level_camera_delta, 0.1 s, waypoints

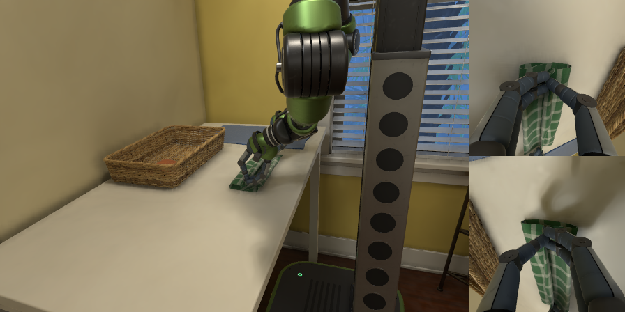R 109 406 1129, -39 91 15, 85 41 -32, 0, tips 0 -5 145, 12 4 147, -12 4 147. L 18 406 890, -38 91 16, -85 -41 32, 0, tips 0 7 145, 12 -5 146, -12 -4 147. Base. Camera 1220, -2 35 94, 100 7 0

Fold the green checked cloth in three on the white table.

R501501501500500500500t500527483i500478488m500476487 L500501498500500500500t500474483i500521488m500523488 B500500500
